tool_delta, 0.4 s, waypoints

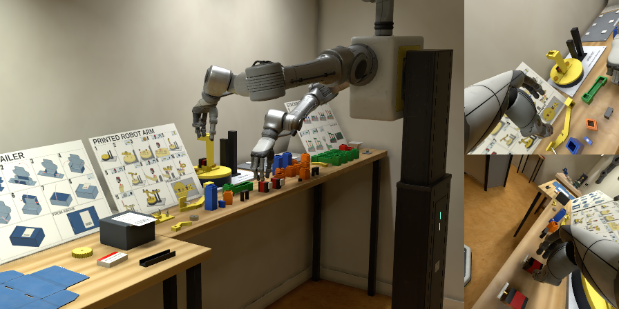R 121 541 2281, 0 100 0, -58 0 -81, 33, tips 15 26 134, 26 75 135, 6 76 135, -11 44 71. L -89 352 2112, 0 100 0, 50 0 -87, 68, tips 12 -9 134, 26 -93 135, 7 -93 136, -11 -43 71. Base. Camera 604, 0 20 98, 100 0 0

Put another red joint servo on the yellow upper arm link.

R499499521500499500501t500500500i500500500m500499499r500500500 L500500500500500500501t500501500i500501500m500500500r500499500 B500500500
